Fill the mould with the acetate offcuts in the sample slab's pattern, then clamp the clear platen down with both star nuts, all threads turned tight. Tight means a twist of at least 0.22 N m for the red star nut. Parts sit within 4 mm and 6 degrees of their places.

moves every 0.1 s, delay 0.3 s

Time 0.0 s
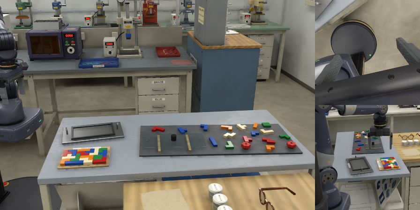C522 R357619557500600500486500401110e312542626

hold
B499503498
B498512492
B496525484
B495537476
B494547470
B493554465
B492560461
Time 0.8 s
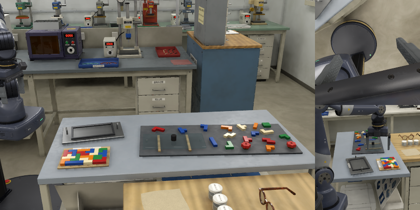C522 R354619562500600500483500402110e312542631

B492563459
B492563459
B492561460
B492556463
B493549468
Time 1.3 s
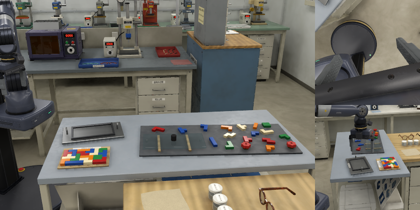C522 R345618589500600500467500405110e314542665

B495540474
B496530481
B497517489
hold
hold
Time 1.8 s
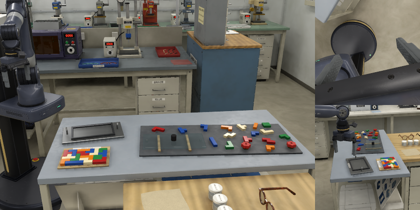C522 R340618609500600499457499410110e318542688

hold
hold
hold
B501501499
B502504497
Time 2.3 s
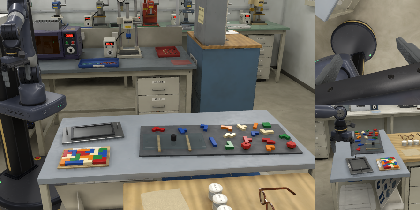C522 R340619609500600500456500410110e318542689

B504509495
B506513493
B508517491
B510520489
B512524486
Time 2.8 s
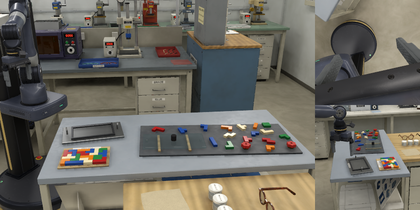C522 R341618611500600500455500411110e321542691

B514528483
B516531481
B518535480
B519538478
B520541476
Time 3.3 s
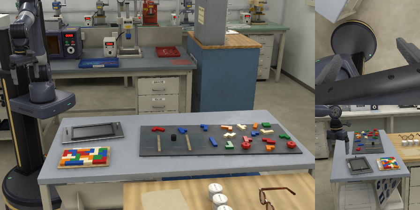C522 R349618618500600500450500413110e333542699

B522544474
B524547473
B526550471
B527553469
B528555468
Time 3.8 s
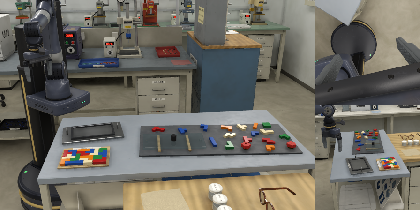C522 R362619629500600500442500418110e353542711

B529557467
B531559465
B532561464
B532561464
B533563462
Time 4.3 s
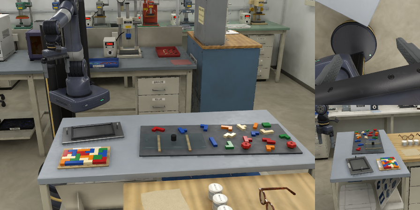C522 R380618642500600500433500426110e383542724

B534564462
B534565462
B535566461
B535567460
B535567461
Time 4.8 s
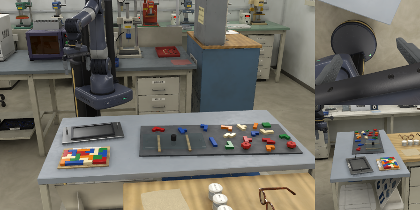C522 R404618653500600500423500437110e417542735

B535567461
B534566461
B534565462
B534565462
B533563462
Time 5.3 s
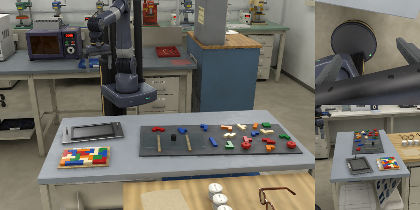C522 R430618662500600500414500449110e455542740

B532562463
B532561464
B531560465
B530558466
B528555468
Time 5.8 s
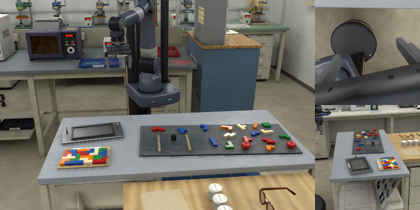C522 R455618666500600500408500462110e492542740

B527553469
B526551470
B525549471
B524546473
B522543475
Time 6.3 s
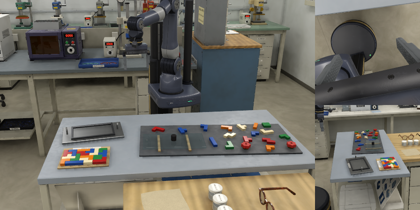C522 R477618667500600500404500473110e523542736

B520539477
B518536479
B516533481
B514529483
B513525485
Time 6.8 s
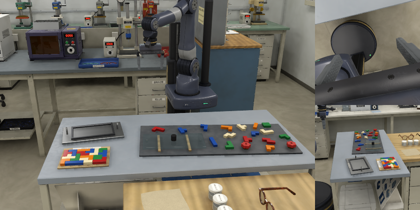C522 R494618665500600500402500482110e546542730

B511522488
B509518490
B507514492
B505509494
B502506496
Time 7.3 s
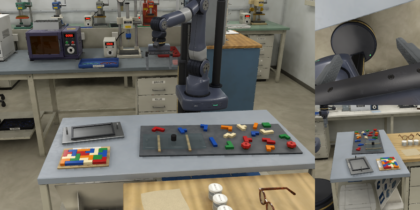C522 R504618664500600500401499488110e559542725

hold
hold
hold
hold
R500500500500500500460
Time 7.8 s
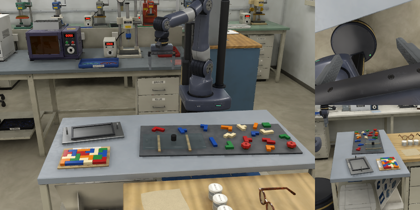C522 R506618664500600500401500489110e562542725

R502503498500500500460
R506506495500500500460
R515509487499501500460
R525510478498501500460
R536512467498502500460
R543514460498502500500
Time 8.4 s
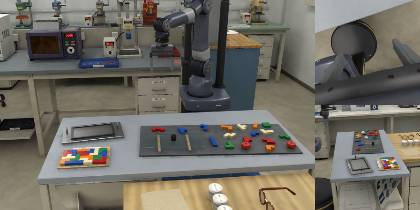C522 R508620662500600500401500489087e562542724

R547515457497502499500
R549517455497503499500
R549518455497503500500
R548519455496502500500
R549520455496502499500
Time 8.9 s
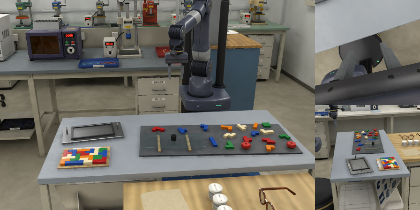C522 R530628643500600496400499493043e562543717

R549521455497503499500
R549521455497503499500
R549521455496502500500
R548521455496502500500
R549522454497503499500
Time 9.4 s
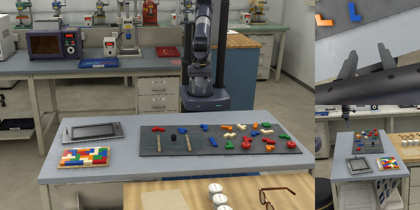C522 R558639619499600491400499498042e564547699

R548521455497503499500
R549521454496502500500
R548519455496502500500
R548518455496503500500
R548517455497503500500
